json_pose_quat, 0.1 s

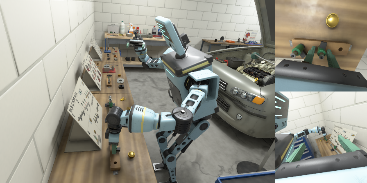R 382 -231 437, 28 96 -9, 96 -28 -1, 110. L 576 421 47, 0 1 -100, 16 99 1, 39. Base. Camera 631 1082 729, -20 -87 -45, -98 18 8
{"right": {"position": [0.382, -0.231, 0.437], "rotation": [0.407, -0.594, -0.440, -0.536], "gripper": 0.110}, "left": {"position": [0.576, 0.421, 0.047], "rotation": [0.003, -0.080, -0.997, -0.003], "gripper": 0.039}, "base": [0.000, 0.000, 0.000]}

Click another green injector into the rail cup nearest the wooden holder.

{"left": {"position": [0.575, 0.422, 0.045], "rotation": [0.002, -0.079, -0.997, -0.003]}}
